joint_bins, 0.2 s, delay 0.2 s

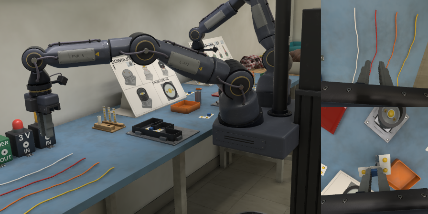R joints -9 28 -5 100 -22 56 -26, 463 -204 129, 0 0 -100, -69 72 0, 13. L joints 48 52 -13 23 -2 90 35, 420 713 142, -1 0 -100, -100 0 1, 18. Torso joints 468. Base. Camera -488 1276 486, 61 -75 -27, -78 -62 -6

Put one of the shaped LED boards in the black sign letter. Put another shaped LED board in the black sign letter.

118 136 143 131 122 126 107 16 128 128 128 128 128 128 128 42 128 128 128 128
